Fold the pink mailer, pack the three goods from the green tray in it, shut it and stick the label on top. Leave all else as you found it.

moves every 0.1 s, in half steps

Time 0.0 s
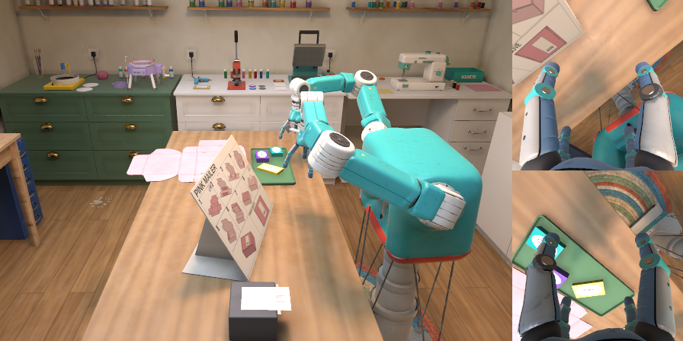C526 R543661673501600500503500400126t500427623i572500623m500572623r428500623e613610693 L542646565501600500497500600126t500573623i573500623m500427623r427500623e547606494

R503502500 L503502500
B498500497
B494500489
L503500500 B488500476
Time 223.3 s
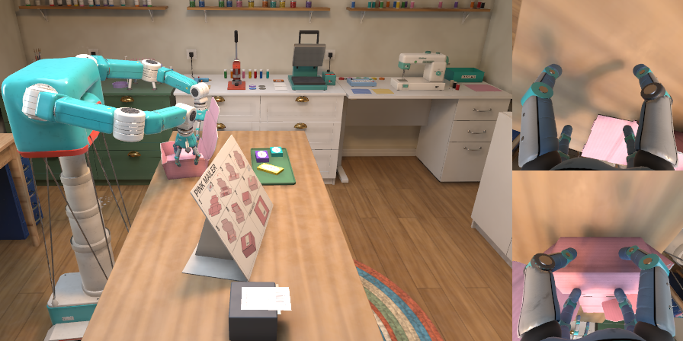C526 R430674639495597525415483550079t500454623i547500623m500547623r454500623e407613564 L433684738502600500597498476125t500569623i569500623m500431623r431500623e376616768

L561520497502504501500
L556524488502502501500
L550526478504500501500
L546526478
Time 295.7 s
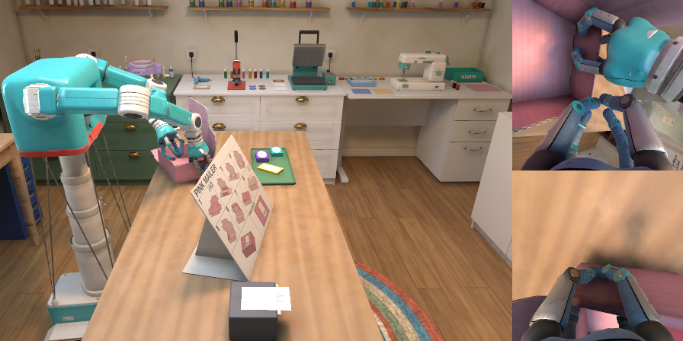C526 R447682631518598510405515528014t500492623i507500623m500520622r480500622e410598574 L422664628552567447584447516020t500512623i503500623m500479623r480500623e388630728

Rm502496499 Lt500495500m500505500r505500500
Rm502496499 Lt500495500m500505500r505500500
Rm502497499 Lt500494500m500505500r505500500
Rm502497499 Lt500493499m500505500r505500500
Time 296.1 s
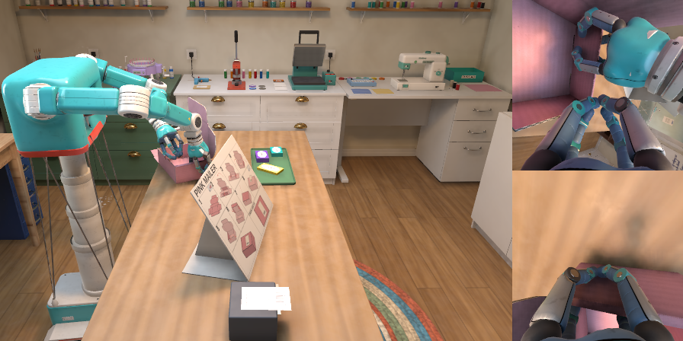C526 R447682631518598510405515528014t500492623i507500623m500520622r480500622e410598574 L422664628552567447584447516012t500509625i504500623m500484623r485500623e388630728

Rm502497499 Lm500505500r505500500
Rm502497499 L507508491t500494498m500506500r505500500
Rm502497499 L510512480m500506500r506500500
Rm502497499 L511516476m500506500r506500500
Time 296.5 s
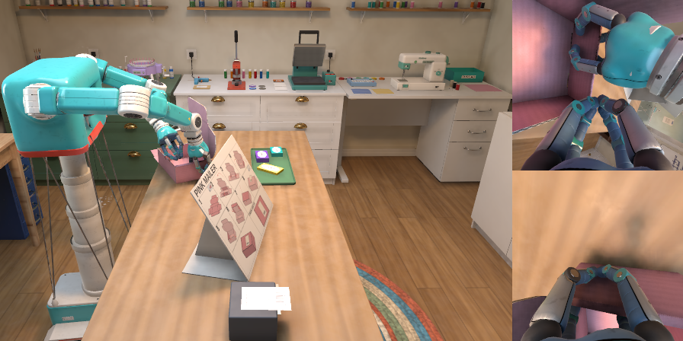C526 R447682631518598510405515528014t500492623i507500623m500520622r480500622e410598574 L423665626552567447584448516006t500508625i504500624m500489624r491500624e388630726

Rm502497499 L511516476m500506499r506500499
Rm502497498 L512518479t500495498m500507499r506500499e500502480
Rm502497498 L509522482t500493496i495500497m500506497r505500497
Rm502497499 L507522488t500492495i493500496m500508495r507500496
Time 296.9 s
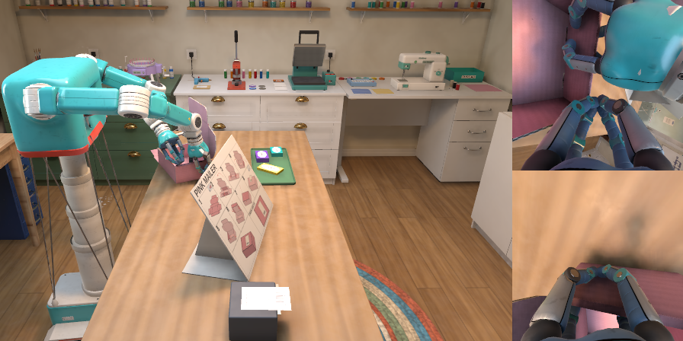C526 R447682631518598510405515528014t500492623i507500623m500520622r480500622e410598574 L424669622552567447584448516004t500508625i504500624m500491625r493500624e388631721

Rm502497499 L505518494m500508495r507500496
Rm502497499 L504516498t500492496i494500496
Rm502496499 L504516498
Rm502496499 L504516498
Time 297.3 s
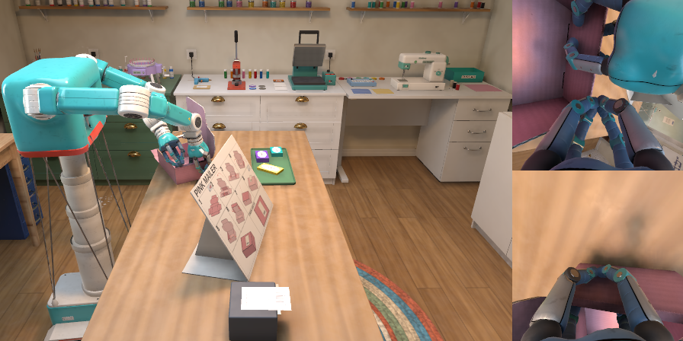C526 R447683631519598510405515528014t500492623i507500623m500520622r480500622e410598574 L424671622552567447584447516003t500508625i504500623m500492624r493500624e388632721

Rm502496499 L504516498t500493496i495500497m500507496
Rm502496498 L504518498m500506497
Rm502496498 L506522499
Rt500505498i492500496m502495498 L506522499
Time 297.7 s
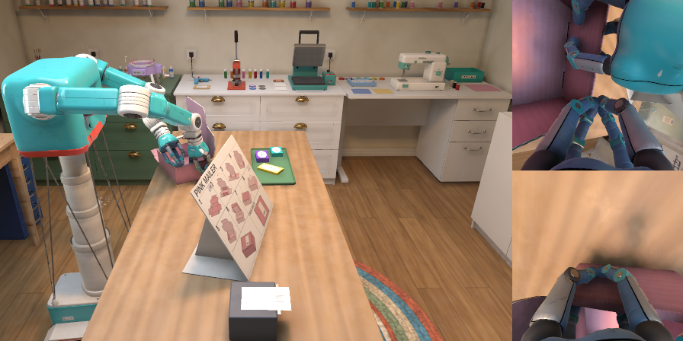C526 R447682631519598510405515528014t500492623i507500623m500520622r480500622e410598574 L424671621552566446583447516002t500508625i505500623m500493623r493500624e387633720

Ri492500495m502495498r502500500 Lt500494496i495500497m500504497
Rt500505497i491500495m502495498
Rm502495498 Li496500497m500503498
R510502503m502494497 Lt500494497
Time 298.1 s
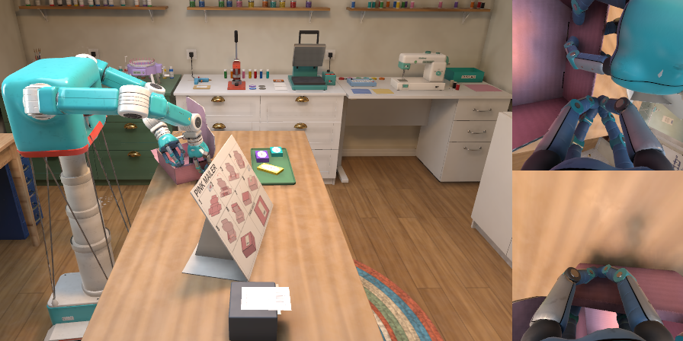C526 R447683631519598510405515528014t500493623i507500623m500520622r480500623e410598574 L424671621552566446583447516002t500508624i505500622m500493622r493500624e387633720

Rm502494497
Rm502494498 Lm500502499
Rm502495498 Li497500498r506500497
Rm502495498 L504524501
Rm502495498 L504528501m500501499
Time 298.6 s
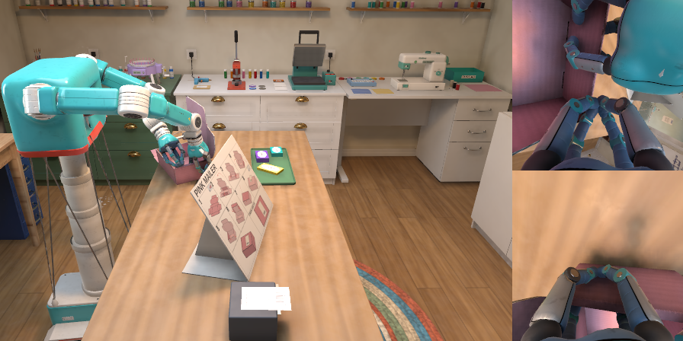C526 R447683631519598510405515528013t500493623i507500623m500520622r480500623e410598574 L424671621552566446583447516002t500508624i505500622m500493621r493500624e387633720

Rm502495498 L504530501t500495497
Rm502495498 L504534501i498500499
Rm502494497 L506538502m500500499
Rm502494497 L506540502i499500499m500499500
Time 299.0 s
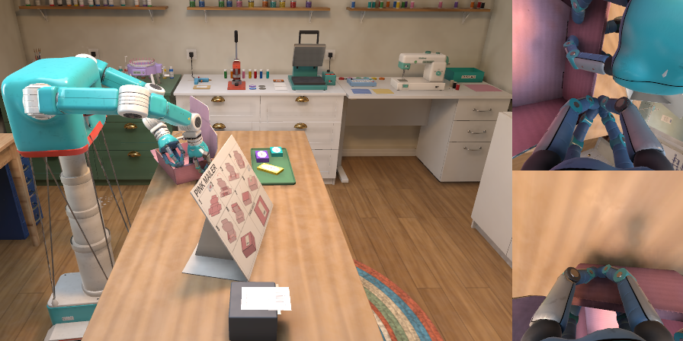C526 R447683631519598510405515528014t500493623i507500623m500520622r480500623e410598574 L424672621552565445583447516002t500508624i504500621m500494620r493500624e387633721

Rm502494497 L506540502
Rm502495497 L506540502
Rm502495497 Lt500499500i506500503m500491504r503500500
Rm502495498 Li507500503
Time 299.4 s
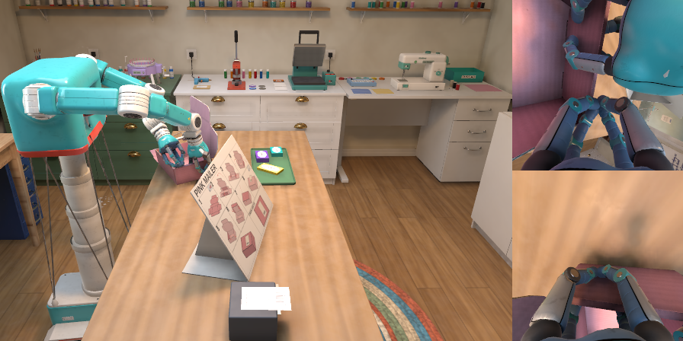C526 R447683631519598510405515528014t500493623i507500623m500520622r479500623e410598574 L424672621553565445583447516002t500509624i504500621m500493619r493500624e387634720

Rm502494498 Lt500499499m500491504
Rm502494498
Rm502494498 Li507500503m500490504r504500498
Rm502494498 Li509500504m500488505
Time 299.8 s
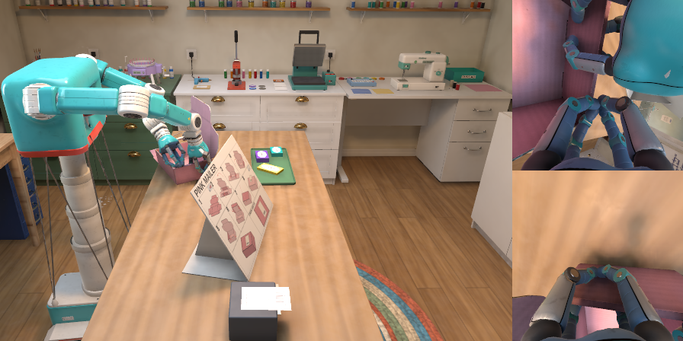C526 R447683631519598510405515528014t500493623i507500623m500520622r479500623e410598574 L424672621552565445583447516003t500509624i504500620m500493618r493500625e387634720

R513502500t501510495i484500490m502488494r510500496 Lt500499497i508500501m500490502r509500495
R514504498t501516490i476500483m503478488r520500490 Li507500502m500490503r509500495
R515506497t500519487i472500477m502473483r525500485 Li507500502
R515506497m502474484 Lt500498499
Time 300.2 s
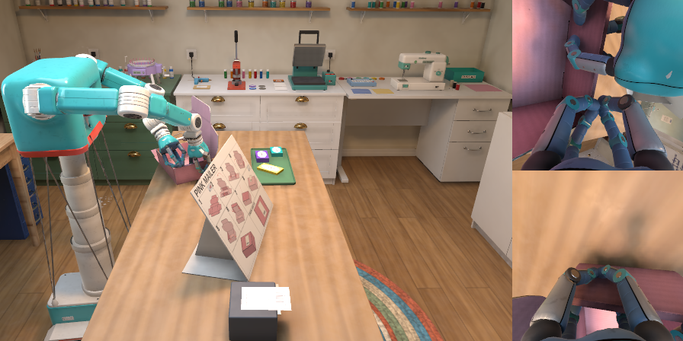C526 R447683631518598510405515528011t500494622i506500622m500518622r482500622e410598574 L425672621552565445583447516004t500510622i505500618m500493616r494500624e387634720

R515506497m502475484r523500486 Lr508500496
R515506494m502475484r523500487
R515506494m503474484
Rm503475484
